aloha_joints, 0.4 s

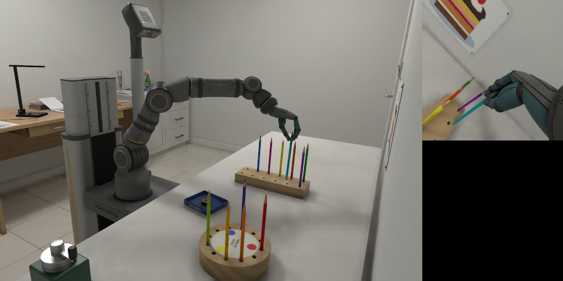R joints -3 23 38 71 -49 50 47, 582 239 986, 25 2 -97, 97 7 25, 1, tips 13 32 104, 20 46 105, 6 45 104. Torso joints 355. Base. Camera 891 -728 1252, -52 80 -28, 83 55 3
[-0.046, 0.405, 0.670, 1.240, -0.860, 0.873, 0.826, 0.01, 0.013, 0.032, 0.104, 0.020, 0.046, 0.105, 0.006, 0.045, 0.104, 0.355, 0.000, 0.000, 0.000]

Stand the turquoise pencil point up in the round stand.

[-0.047, 0.409, 0.672, 1.226, -0.856, 0.883, 0.816, 0.00, 0.013, 0.035, 0.103, 0.019, 0.044, 0.104, 0.005, 0.045, 0.104, 0.355, 0.000, 0.000, 0.000]
